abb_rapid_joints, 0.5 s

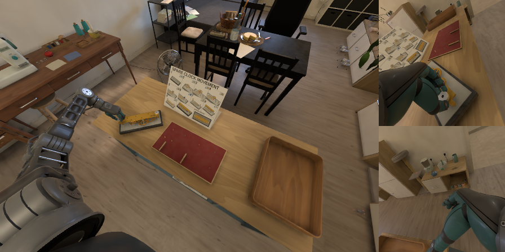R joints -56 11 68 144 54 -58 86, 254 -553 292, 78 25 -57, 9 -95 -29, 96, tips 15 -12 123, 21 106 124, 4 106 125, -13 107 122. L joints -6 60 21 50 95 -90 -105, 323 700 91, 0 0 -100, -54 84 0, 18, tips 14 -30 124, 24 -62 125, 7 -63 124, -10 -43 56. Torso joints 417. Base. Head 36 59. Camera 215 40 786, 42 31 -85, 59 -81 0
T_ROB_R: MoveAbsJ [-55.8,10.6,68.5,143.8,54.5,-58.1,86.5], vmax, fine, tool0;
T_ROB_R: g_MoveTo 96.0;
T_ROB_R: Set_thumb [14.9,-12.0,123.1];
T_ROB_R: Set_index [21.1,105.6,124.2];
T_ROB_R: Set_middle [3.9,106.3,125.3];
T_ROB_R: Set_ring [-12.6,106.7,121.6];
T_ROB_L: MoveAbsJ [-6.1,60.2,21.1,50.2,94.8,-90.1,-104.8], vmax, fine, tool0;
T_ROB_L: g_MoveTo 17.9;
T_ROB_L: Set_thumb [14.1,-29.7,123.8];
T_ROB_L: Set_index [23.6,-61.9,124.7];
T_ROB_L: Set_middle [6.6,-63.2,124.2];
T_ROB_L: Set_ring [-9.9,-42.8,55.6];
Set_torso [416.5];
Set_base [0.0,0.0,0.0];
Set_head [36.0,58.7];

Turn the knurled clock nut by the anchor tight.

T_ROB_L: MoveAbsJ [-27.9,49.3,41.4,74.6,86.7,-66.5,-61.6], vmax, fine, tool0;
T_ROB_L: g_MoveTo 28.2;
T_ROB_L: Set_thumb [13.7,-23.5,124.4];
T_ROB_L: Set_index [23.9,-67.6,125.1];
T_ROB_L: Set_middle [6.7,-68.7,124.5];
T_ROB_L: Set_ring [-9.8,-42.9,55.5];
